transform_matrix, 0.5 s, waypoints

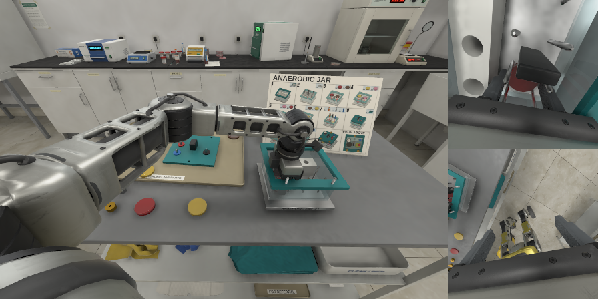R 329 -250 360, 0 0 -100, -29 -96 0, 110. L 510 70 36, 0 -1 -100, -87 -50 0, 57. Base. Camera 114 43 451, 68 39 -62, 50 -86 0
right matrix: 0.956 -0.293 0.002 0.329 -0.293 -0.956 0.000 -0.250 0.002 -0.001 -1.000 0.360; gripper: 0.110
left matrix: 0.495 -0.869 0.002 0.510 -0.869 -0.495 -0.006 0.070 0.006 0.001 -1.000 0.036; gripper: 0.057
base: 0.000 0.000 0.000

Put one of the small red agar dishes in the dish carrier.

right matrix: 0.956 -0.293 0.002 0.330 -0.293 -0.956 0.000 -0.250 0.002 -0.001 -1.000 0.360
left matrix: 0.496 -0.869 0.003 0.510 -0.869 -0.496 -0.005 0.070 0.006 0.000 -1.000 0.060; gripper: 0.072
